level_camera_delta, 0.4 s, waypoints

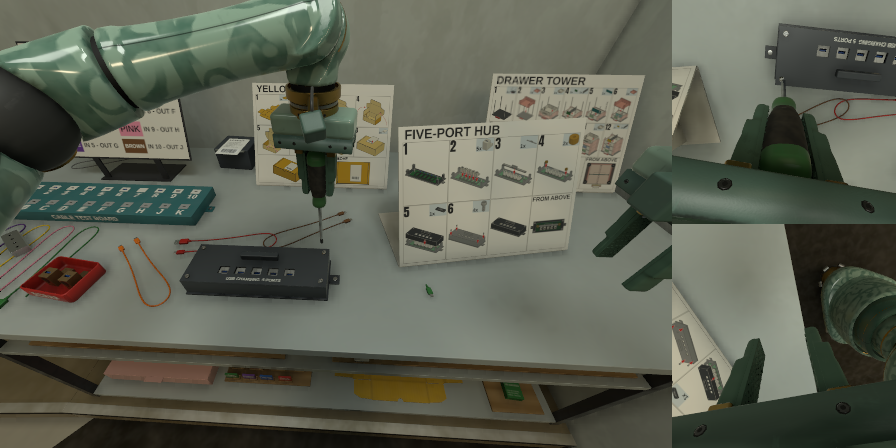R 335 234 186, 0 100 0, -5 0 -100, 38. L -29 237 351, 0 100 1, -98 -1 18, 29. Base. Camera 467, 0 68 74, 100 0 0

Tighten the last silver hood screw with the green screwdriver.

R500500500500501500499 L499498487501395500490 B500500500
